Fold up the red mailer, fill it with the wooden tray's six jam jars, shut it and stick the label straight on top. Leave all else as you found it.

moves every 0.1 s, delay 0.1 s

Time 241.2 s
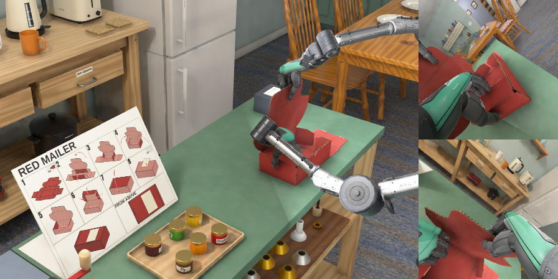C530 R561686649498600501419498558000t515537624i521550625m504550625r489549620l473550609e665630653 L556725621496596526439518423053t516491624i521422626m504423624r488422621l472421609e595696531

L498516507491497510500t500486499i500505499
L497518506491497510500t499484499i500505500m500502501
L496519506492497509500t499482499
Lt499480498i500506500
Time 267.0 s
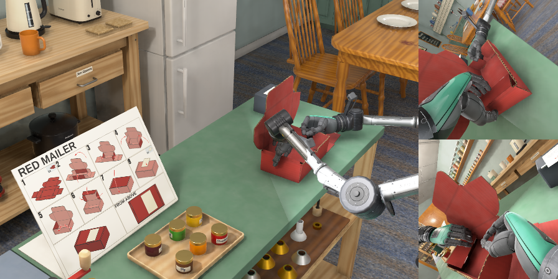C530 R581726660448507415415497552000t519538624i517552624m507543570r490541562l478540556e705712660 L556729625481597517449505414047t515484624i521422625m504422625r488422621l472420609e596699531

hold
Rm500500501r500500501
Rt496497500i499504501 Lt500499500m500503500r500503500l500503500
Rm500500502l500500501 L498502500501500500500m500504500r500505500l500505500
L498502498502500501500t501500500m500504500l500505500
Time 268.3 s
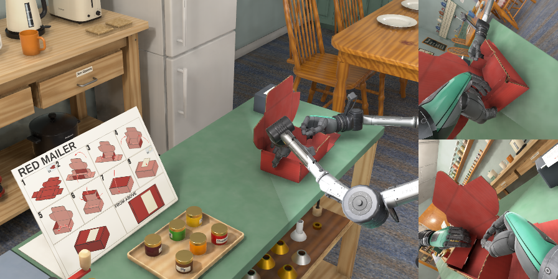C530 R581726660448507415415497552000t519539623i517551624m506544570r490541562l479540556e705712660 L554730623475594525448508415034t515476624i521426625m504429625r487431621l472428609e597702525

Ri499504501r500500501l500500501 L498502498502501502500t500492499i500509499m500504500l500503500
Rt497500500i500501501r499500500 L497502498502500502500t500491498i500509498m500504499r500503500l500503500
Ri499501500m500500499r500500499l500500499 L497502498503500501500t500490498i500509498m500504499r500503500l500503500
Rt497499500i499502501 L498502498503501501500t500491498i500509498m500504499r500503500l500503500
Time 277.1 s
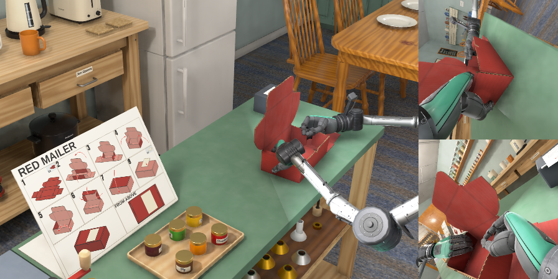C530 R582726660448507415415497552000t518539624i517553624m506544571r490541563l479539557e704712660 L553737620457582539445511417006t513462621i520441623m504441623r488440620l473437609e602709514

Rm500500502 L501518502500501501500i500508497
Ri499503501 L501519502500501501500
L500520503500501500500
Rr500499501 L500521503500501500500r500502500
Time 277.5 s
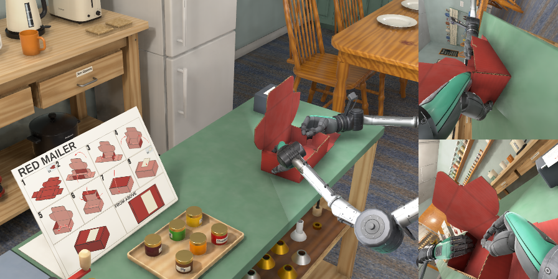C530 R582726660448507415415497552000t518539624i516554625m506543573r490541564l478539558e704712660 L553738620456580540445511417004t512461621i520443623m505442623r488440620l473437609e603710514

hold
L500521502500502501500
Rl500500501 Lr500502499
hold
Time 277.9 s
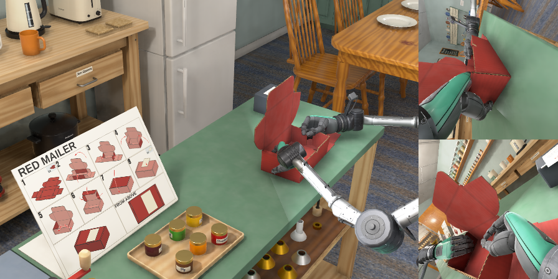C530 R582726660448507415415497552000t518539624i516554625m506543573r490540565l478539558e705712660 L553738620455580540446511417004t512461621i520443623m505442623r487441621l473437609e603710513

hold
Lt506480492i500505498m500502499
Rl501500500 L500522502t506483494i500504499m500501500r500501500
Lt505485495i500502500
L500523502t505486496m499500500
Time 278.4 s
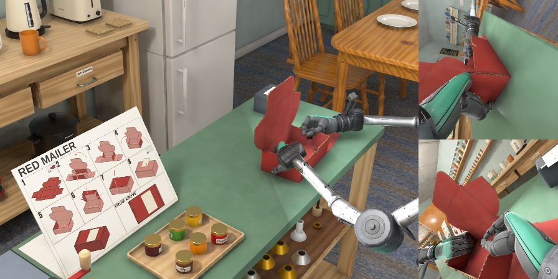C530 R582726660448507415415497552000t518539624i516554625m506543573r490540565l479539559e705712660 L553738621455580540446511417005t512462621i520443623m505441623r487441621l473437609e603710514

Lt505487496i500501500
L500523502t505487496
Lt505488496
Li501499500m501499500
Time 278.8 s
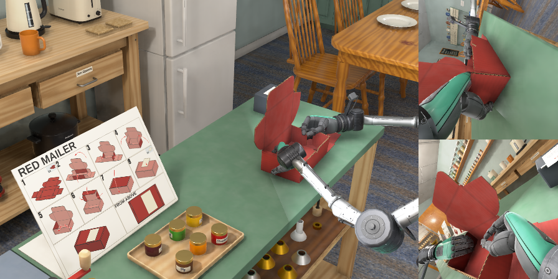C530 R582726660448507415415497552000t518538624i516554625m506544573r490540565l479539559e705712660 L553738621456580540445511417006t512463622i520444623m504441623r487441621l473437609e603710514

L500524501
Lt505488496
L500524501
hold
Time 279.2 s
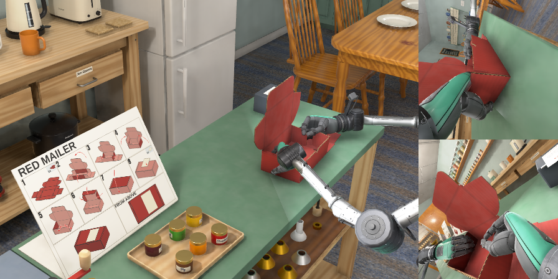C530 R582726660448507415415497552000t518538624i516554625m506544573r490540565l479539559e705712660 L553738621455580540446511417006t512463622i520443622m505440623r487441621l473437609e603710514

hold
R499497502501499500500 L500522501
R500488504502499501500 L500519501
R501482508505498502500i500502500 L500518501
R503484511508496503500t499500500m500500501r500500501l500500501
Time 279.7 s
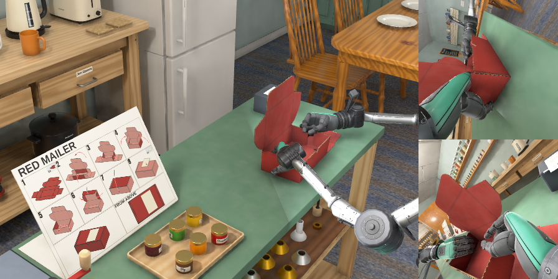C530 R583721661449510414414494550000t516535624i516556625m506544573r490540565l479539559e706711662 L553738621456580540445511417006t512463622i520443622m505440623r487441621l473437609e603710514

R504487512510495504500 L500517501
R502494509507497502500m500500501
hold
hold
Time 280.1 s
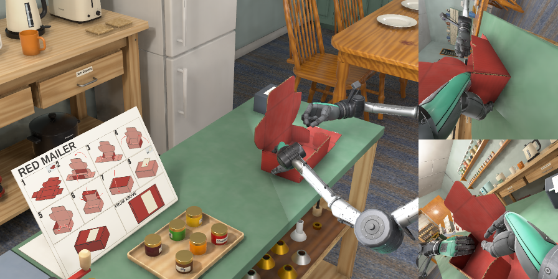C530 R584718664453517414412486546000t515536624i516557625m506544574r490540566l479539560e706708664 L553738621456580540445511417006t512463622i521443622m505440623r487441621l473437609e603710514

L498502501500500500500
hold
R499501501 Li500503500m500502500l500502500
Lt503489497
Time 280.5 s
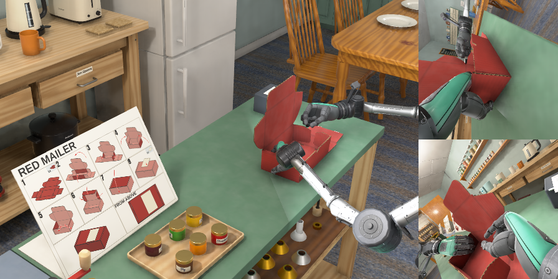C530 R584718664453517414412486546000t515536624i516557625m506544574r490540566l479539560e706708664 L553738622456580540445511417006t513462622i521442623m505440624r487440621l473438609e603710514

hold
Lt503488496i500504499m500503499
R501499503503499501500 L500504499t503487496m500504499
R504496506507497502500 L501505499i500505499r501503499
